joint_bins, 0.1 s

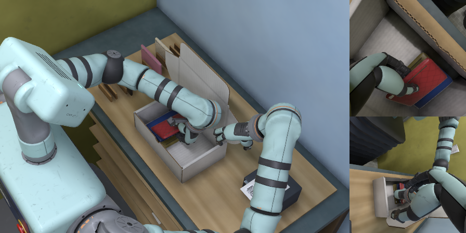R joints 53 31 -15 95 144 -137 -22, 447 -111 251, 20 19 -96, -62 78 3, 51, tips 13 8 105, 18 72 106, 3 71 105. L joints 66 22 -70 79 108 -134 27, 440 120 66, 0 86 -50, 0 50 86, 13, tips 13 -27 105, 18 -53 106, 4 -53 106. Torso joints 331. Base. Camera -113 -625 1334, 36 49 -79, 81 -58 1

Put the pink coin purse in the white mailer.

128 128 128 128 128 128 128 164 128 128 128 128 128 128 128 128 128 127 127 131 129 125 132 126 105 128 132 128 128 124 128 128 124 128 128 128 128 128
